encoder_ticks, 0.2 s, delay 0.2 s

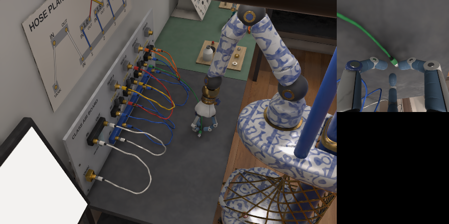R joints 2 33 17 137 48 9 -173, 368 147 829, 3 29 -96, -74 65 17, 27, tips 0 -21 132, 18 11 133, -19 11 133. Torso joints 551. Base. Camera -54 1099 2029, 36 -59 -72, -86 -52 -1
2067,2424,2241,3602,2597,2151,81,27,0,-21,132,18,11,133,-19,11,133,551,0,0,2048

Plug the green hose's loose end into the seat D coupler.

2085,2440,2264,3603,2614,2125,83,27,0,-22,132,18,12,133,-19,10,132,551,0,0,2048
